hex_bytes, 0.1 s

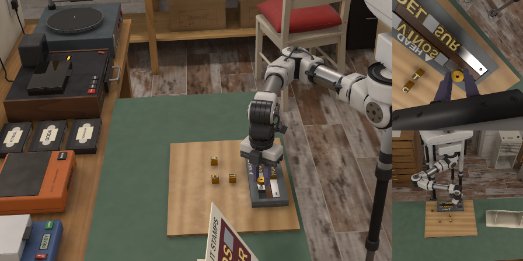R 129 1088 1394, 0 100 0, 83 0 -55, 24. Base. Camera 1150, -3 55 84, 100 5 0

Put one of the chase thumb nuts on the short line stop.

7F6807819800800800FFA800800800
